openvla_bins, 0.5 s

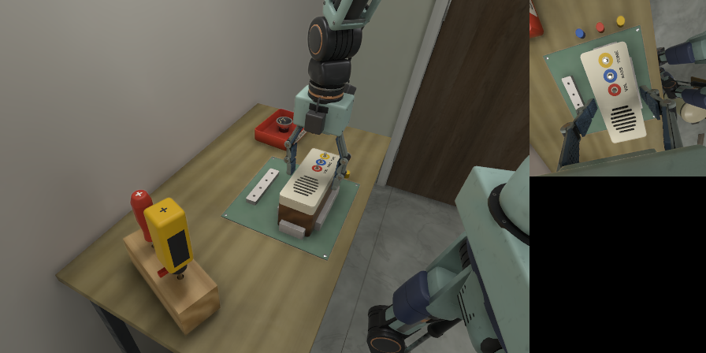R 105 -7 691, -2 77 63, 89 31 -35, 91. Camera 525, 2 -77 -64

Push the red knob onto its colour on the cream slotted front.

135 85 108 129 129 127 94
